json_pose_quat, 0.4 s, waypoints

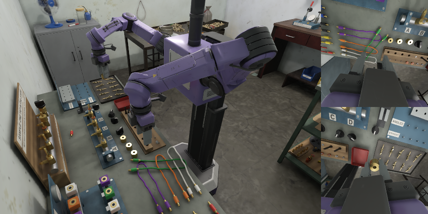R 455 -271 1036, 0 0 -100, 43 -90 0, 27. L 454 271 1035, -1 0 -100, 0 -100 0, 50. Base. Camera 634 739 1548, -37 -70 -61, -88 48 -1
{"right": {"position": [0.455, -0.271, 1.036], "rotation": [0.001, -0.976, -0.219, -0.001], "gripper": 0.027}, "left": {"position": [0.454, 0.271, 1.035], "rotation": [0.001, 1.000, 0.002, -0.003], "gripper": 0.050}, "base": [0.000, 0.000, 0.000]}

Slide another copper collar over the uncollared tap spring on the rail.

{"right": {"position": [0.472, -0.242, 1.033], "rotation": [0.000, -0.974, -0.228, 0.000], "gripper": 0.000}, "left": {"position": [0.443, 0.244, 1.021], "rotation": [-0.001, 1.000, 0.003, -0.002], "gripper": 0.036}}
